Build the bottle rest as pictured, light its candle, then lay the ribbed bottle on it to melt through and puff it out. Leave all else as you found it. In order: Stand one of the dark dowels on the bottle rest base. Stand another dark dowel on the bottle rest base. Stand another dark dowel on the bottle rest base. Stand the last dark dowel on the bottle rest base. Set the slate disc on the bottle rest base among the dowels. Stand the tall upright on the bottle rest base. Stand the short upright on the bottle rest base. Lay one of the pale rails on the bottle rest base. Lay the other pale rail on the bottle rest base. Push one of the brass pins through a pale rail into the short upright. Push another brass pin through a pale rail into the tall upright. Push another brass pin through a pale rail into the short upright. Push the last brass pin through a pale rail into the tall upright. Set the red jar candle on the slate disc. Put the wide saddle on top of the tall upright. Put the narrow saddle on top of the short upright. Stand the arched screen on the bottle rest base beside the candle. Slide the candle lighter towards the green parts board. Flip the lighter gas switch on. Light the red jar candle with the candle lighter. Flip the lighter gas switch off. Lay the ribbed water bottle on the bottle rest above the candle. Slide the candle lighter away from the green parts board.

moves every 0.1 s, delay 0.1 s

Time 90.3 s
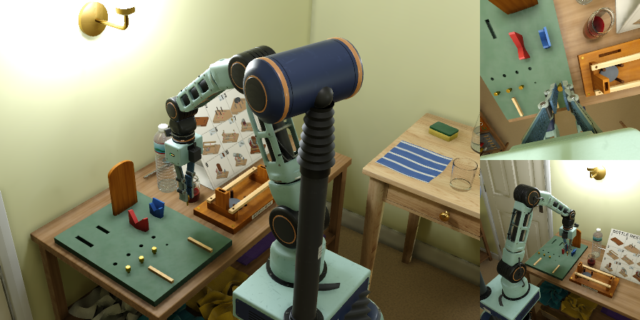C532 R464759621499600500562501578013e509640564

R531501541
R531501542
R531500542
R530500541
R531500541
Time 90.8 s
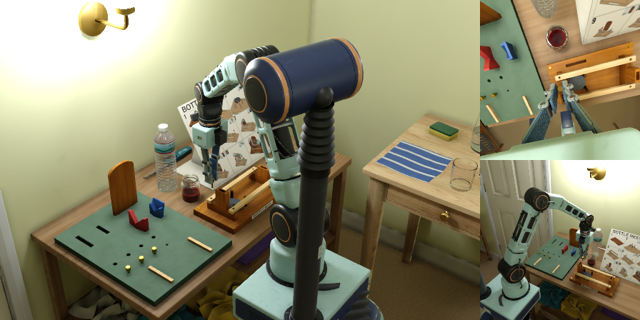C532 R481760643499600500562501578013e512644575

R531500542
R531500542
R530501541
R530500541
R530500540
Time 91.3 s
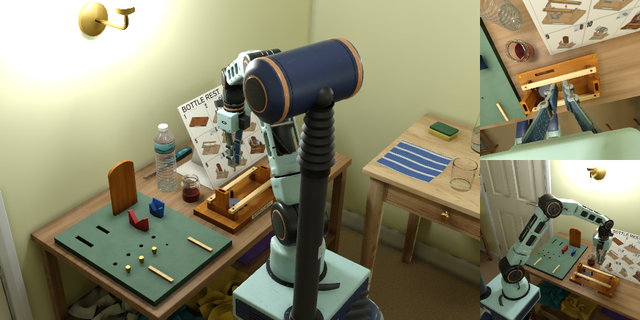C532 R499760667499600500562501578013e516652589

R529502538
R523510532
R516517522
R508517512
R502512504
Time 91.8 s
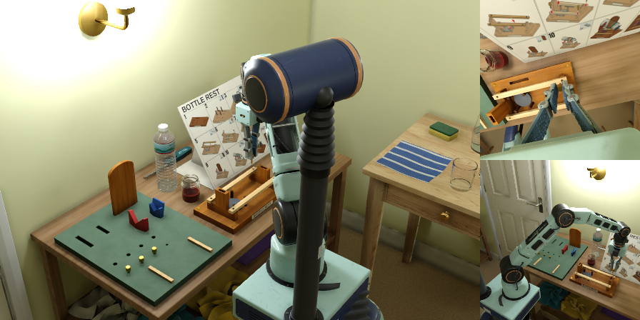C532 R510765681499600500562501578013e520662601

R500507500
hold
hold
hold
R500505500
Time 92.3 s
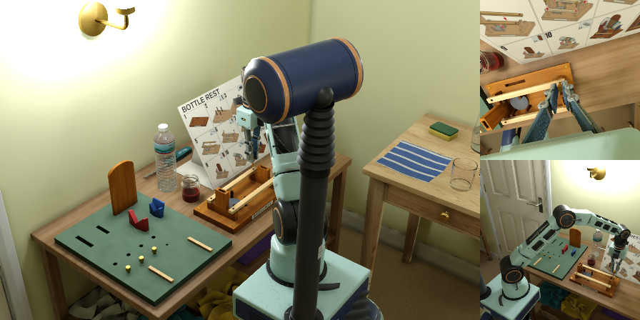C532 R510767681500600500562500578013e520663601

R500510500
R500513500
R500513500
R500513500
R500511499
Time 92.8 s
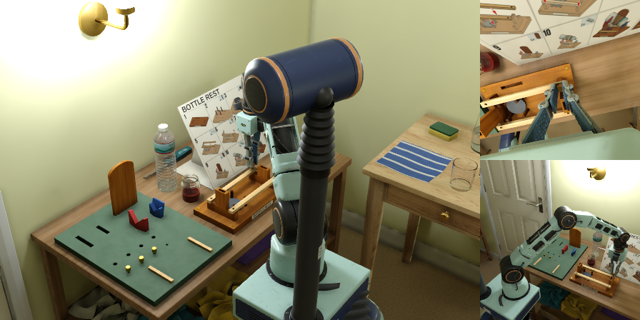C532 R510774681500600500562500578013e519665603

hold
R500501500
hold
hold
R499501500500499500513
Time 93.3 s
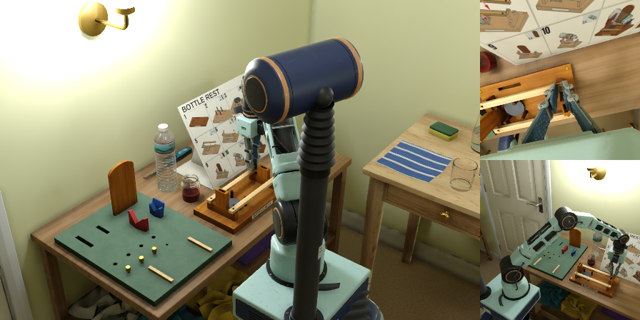C532 R510775681500600500562500578013e519666603

hold
hold
hold
hold
hold
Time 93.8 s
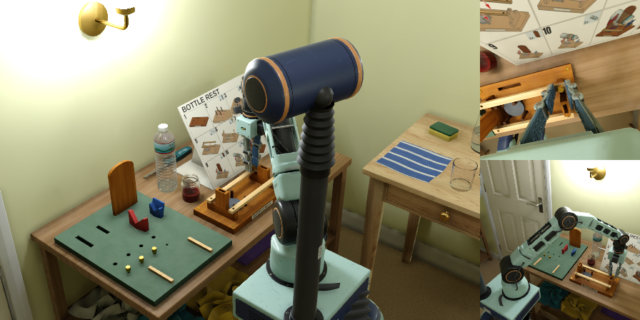C532 R510775681500600500562500579026e519666603

R501495500
R501488500
R498477497
R494466492
R486466482500501500504
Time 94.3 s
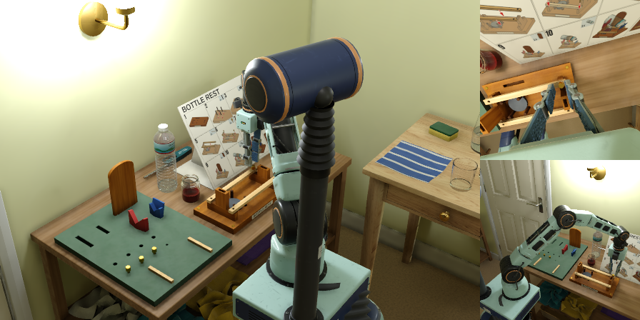C532 R509766680499600501562500579026e520661599

R478476471
R472487463
R470495459
R469499458
R469500459
